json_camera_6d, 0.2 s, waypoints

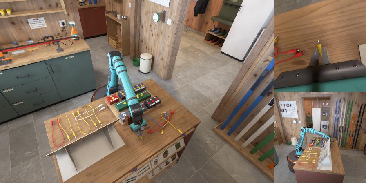R 22 321 1073, 14 87 47, -83 36 -43, 11. Base. Camera 979, 4 -74 -67
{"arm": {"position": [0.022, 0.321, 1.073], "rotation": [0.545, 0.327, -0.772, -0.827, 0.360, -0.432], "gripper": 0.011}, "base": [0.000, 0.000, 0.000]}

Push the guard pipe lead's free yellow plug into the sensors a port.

{"arm": {"position": [0.024, 0.295, 1.049], "rotation": [0.545, 0.326, -0.772, -0.827, 0.360, -0.432], "gripper": 0.000}, "base": [0.000, -0.001, 0.000]}
